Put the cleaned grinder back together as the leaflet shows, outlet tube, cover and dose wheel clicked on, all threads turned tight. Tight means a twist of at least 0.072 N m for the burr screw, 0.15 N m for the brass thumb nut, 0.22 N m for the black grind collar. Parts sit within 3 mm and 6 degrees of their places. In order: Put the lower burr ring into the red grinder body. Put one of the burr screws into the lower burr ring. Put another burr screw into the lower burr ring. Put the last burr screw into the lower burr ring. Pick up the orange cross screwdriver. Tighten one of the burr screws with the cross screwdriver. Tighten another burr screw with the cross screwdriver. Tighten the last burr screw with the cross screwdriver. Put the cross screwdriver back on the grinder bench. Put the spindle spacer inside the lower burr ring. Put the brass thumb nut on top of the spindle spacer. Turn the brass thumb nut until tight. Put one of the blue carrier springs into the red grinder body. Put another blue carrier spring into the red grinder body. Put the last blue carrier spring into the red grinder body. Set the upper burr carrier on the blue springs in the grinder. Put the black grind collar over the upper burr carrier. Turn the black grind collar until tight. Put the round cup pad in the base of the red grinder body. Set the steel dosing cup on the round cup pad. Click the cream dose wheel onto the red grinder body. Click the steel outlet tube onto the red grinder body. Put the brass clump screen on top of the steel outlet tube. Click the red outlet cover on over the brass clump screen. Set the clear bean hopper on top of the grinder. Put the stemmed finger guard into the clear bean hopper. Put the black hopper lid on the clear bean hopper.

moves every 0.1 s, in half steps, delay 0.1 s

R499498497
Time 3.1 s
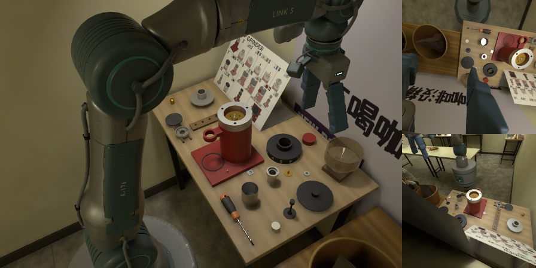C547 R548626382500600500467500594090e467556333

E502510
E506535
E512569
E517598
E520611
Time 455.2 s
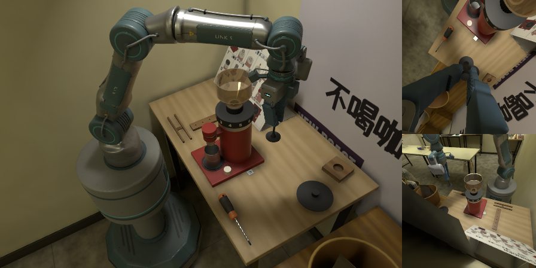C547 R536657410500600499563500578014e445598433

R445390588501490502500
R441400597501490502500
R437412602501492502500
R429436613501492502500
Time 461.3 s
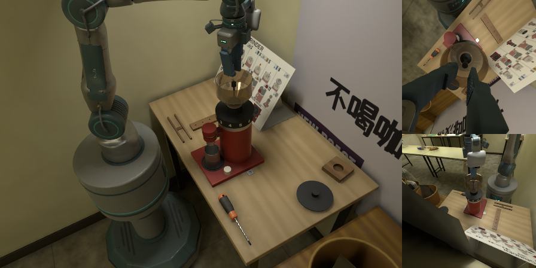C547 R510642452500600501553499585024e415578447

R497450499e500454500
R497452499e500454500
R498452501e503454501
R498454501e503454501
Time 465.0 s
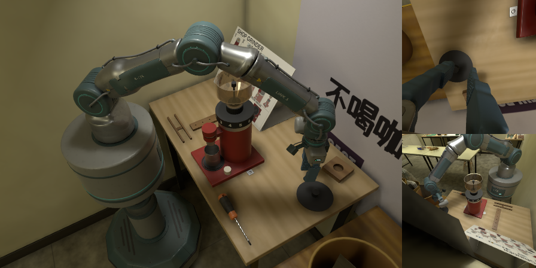C547 R568723405499600501498499600032e486607424

R533564473498492496500
R519538487
R508518494
hold
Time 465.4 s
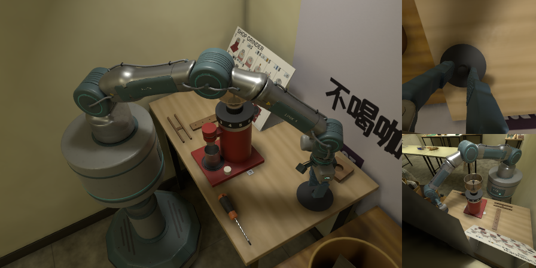C547 R574735400500600500493500600032e492624421

hold
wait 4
R498494502
hold
hold
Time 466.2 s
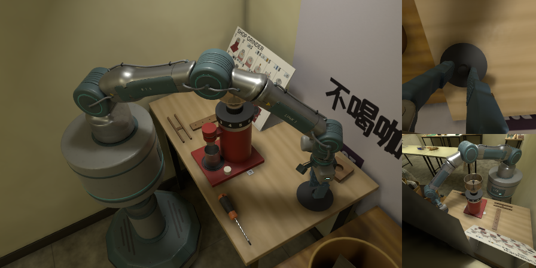C547 R574736400500600500493500600032e492625421

hold
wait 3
R502510504500498500500
R508522506
R506534504
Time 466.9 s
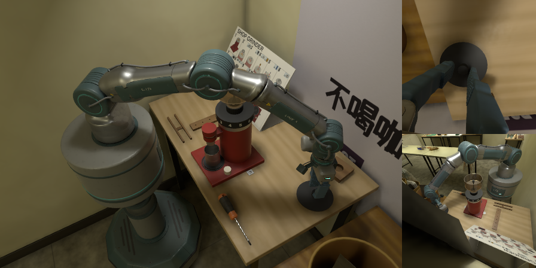C547 R575738401500600500493500600032e493627421

R502534500500500500496
R496524496
R496512496
R496500496
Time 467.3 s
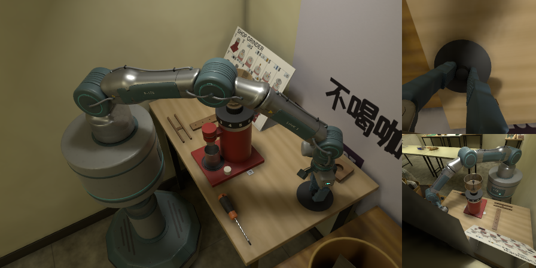C547 R576743401500600500493500600028e494632420

hold
hold
R498498502500500500487
hold
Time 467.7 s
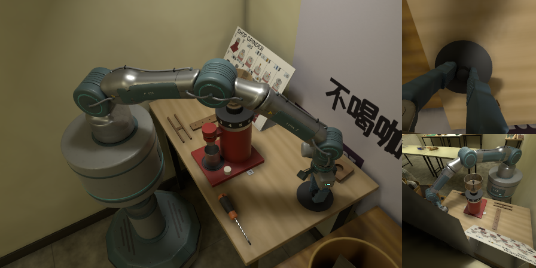C547 R575743400500600500493500600024e494632420

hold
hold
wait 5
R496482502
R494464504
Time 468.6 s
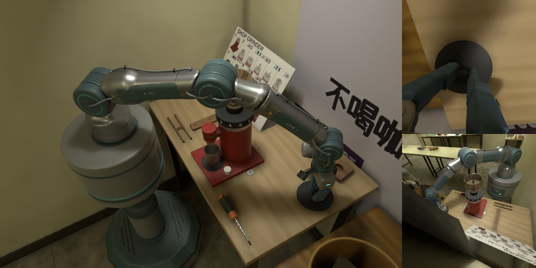C547 R575743400500600500493500600022e494633420

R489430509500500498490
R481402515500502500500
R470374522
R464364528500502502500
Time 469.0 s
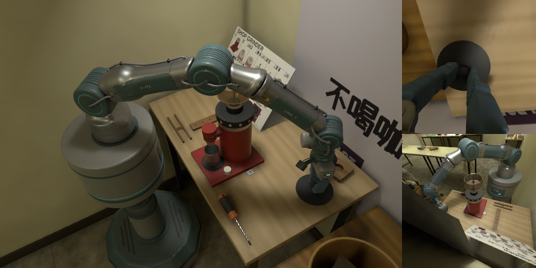C547 R572726403501600500493500600022e490616422

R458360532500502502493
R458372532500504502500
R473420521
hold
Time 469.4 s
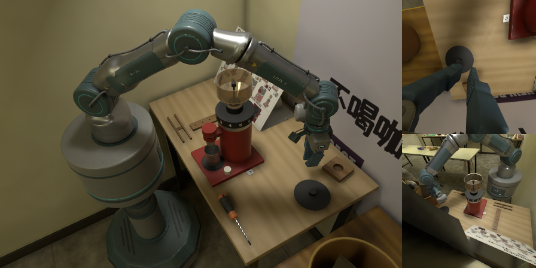C547 R566704408501600500495501600015e482599426

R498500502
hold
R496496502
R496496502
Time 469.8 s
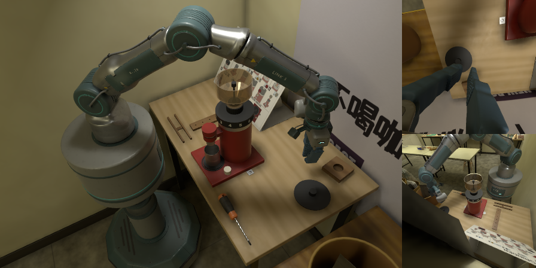C547 R565703408500600500495500600015e481597426

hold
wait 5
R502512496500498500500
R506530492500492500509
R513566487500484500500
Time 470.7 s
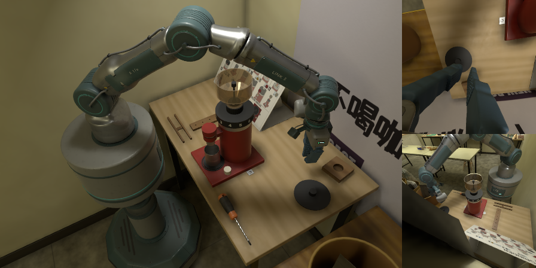C547 R566704408500600500494500600015e482600426

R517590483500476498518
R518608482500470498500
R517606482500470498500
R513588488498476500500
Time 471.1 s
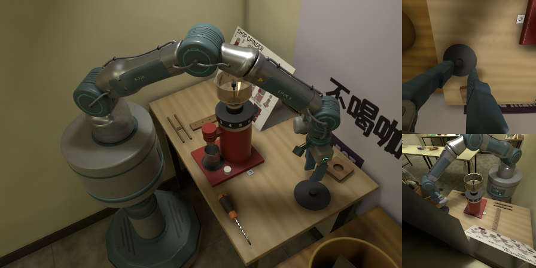C547 R569720405500600500480500598033e487610423

R508566492498484500500
R503536497499492498500
R499518497501496498500
R498502499
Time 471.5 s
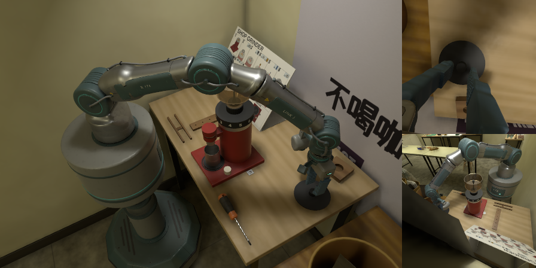C547 R572735403499600500468500595033e492622422

hold
hold
R497498501
hold
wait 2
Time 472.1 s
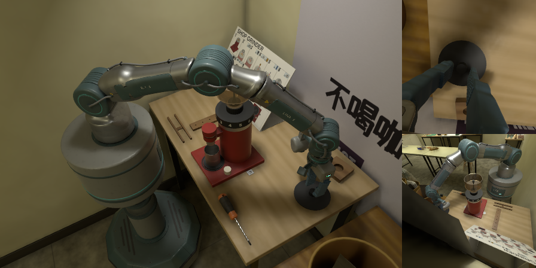C547 R572736402500600500467500594033e492622421

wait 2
R498510499
R500522500
R499534497
R501530498498500499495
R499522497
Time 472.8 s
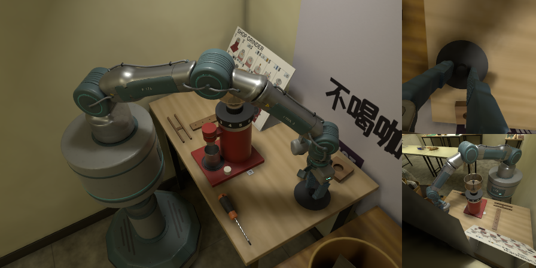C547 R572740402500600500467500594033e493626421

R499510497
hold
hold
hold
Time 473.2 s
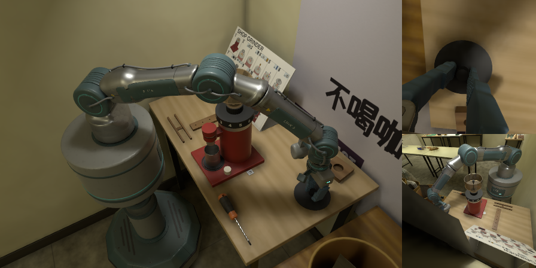C547 R572744401500600499467500594028e493629421

R497496501501500498487
hold
hold
hold
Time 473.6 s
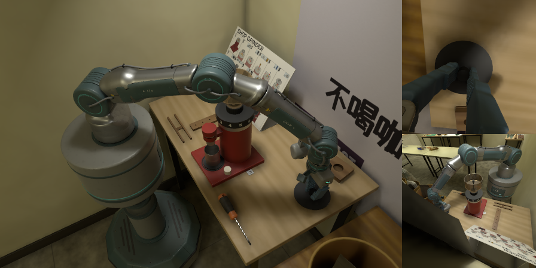C547 R572744401500600500467500594022e493628421

hold
R497498501500500500490
hold
hold
R497482501
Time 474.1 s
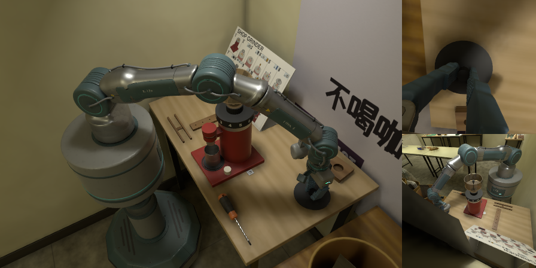C547 R572744401500600500467500594022e493629420

R495462502
R489428509
R480404516
R473378523500502500500
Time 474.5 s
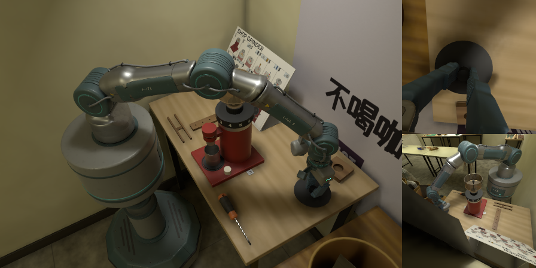C547 R571735402501600500467500594022e490618422

R466366526
R460360531499504502500
R457360534
R454362538501504503500
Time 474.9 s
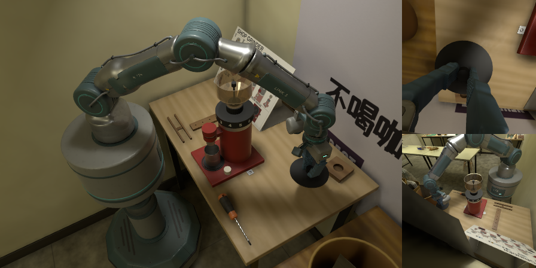C547 R566713406501600500469501595022e483602425

R452364539501504503500
R447368542501504503500
R444370546499504502500
R440372549499504502500
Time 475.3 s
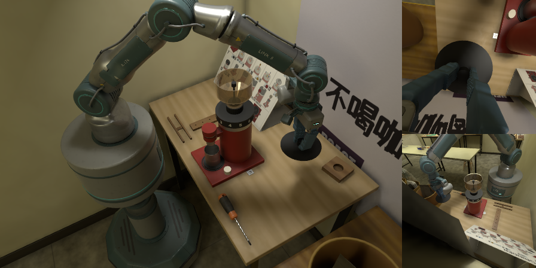C547 R555683415501600500471501596022e466579432

R438374551501504502500
R433378554502504501500
R430382558502504501500
R423390564499504502500
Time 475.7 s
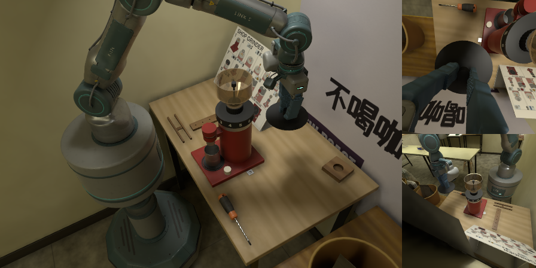C547 R543659425501600500474501597022e449565438

R416398569
R407414576501504502500
R402432581
R403472579501504502500
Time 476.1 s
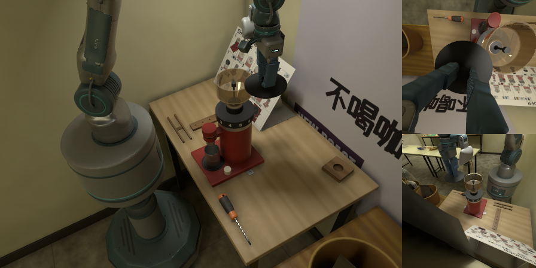C547 R526641439501600500477501597022e429556444

R409508573
R432534556
R455538535
R478530518
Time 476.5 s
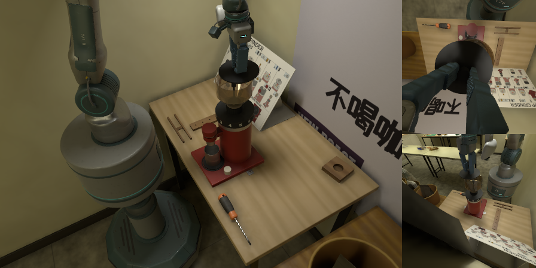C547 R511642450500600499478501598022e419553447

R488518508
hold
hold
hold
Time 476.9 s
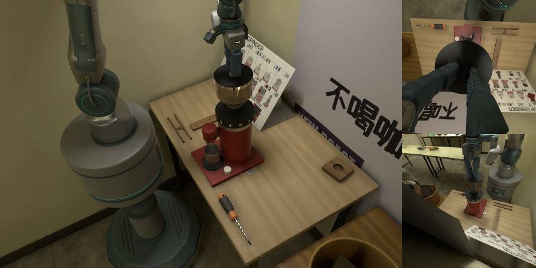C547 R508647453500600500478500598022e418553447

R498498502
hold
R496500501
hold
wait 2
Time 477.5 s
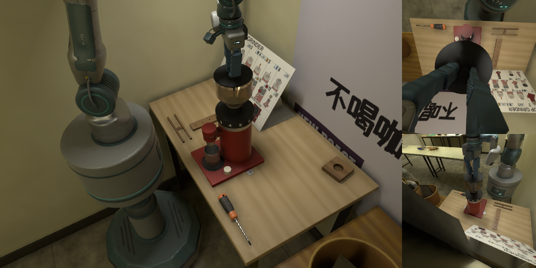C547 R508647453500600500478500597022e418553447

hold
hold
hold
hold
hold
R498496500
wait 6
R498502498
R500506498
R500508498
R500508500
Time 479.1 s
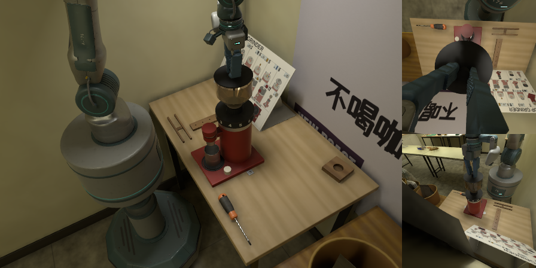C547 R508647452500600500478500598022e419553447

R498508500500500498500
R496508499
R496506499
R498506502
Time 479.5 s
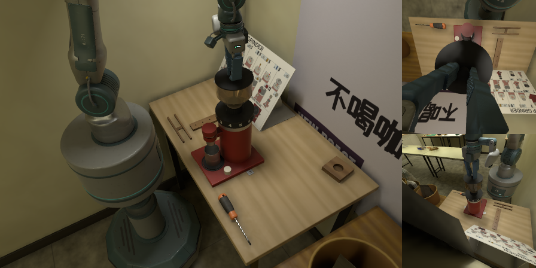C547 R508650452500600500478500598022e419553447

hold
hold
hold
R498502500500500500510
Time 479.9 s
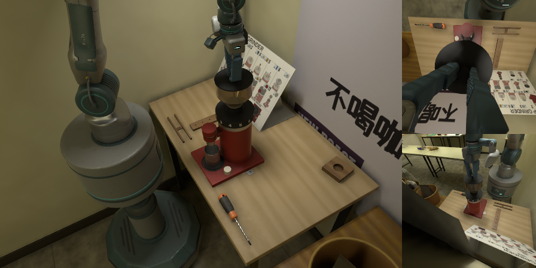C547 R508650452500600500478500598022e419553447

R498502500500500500509
hold
hold
hold
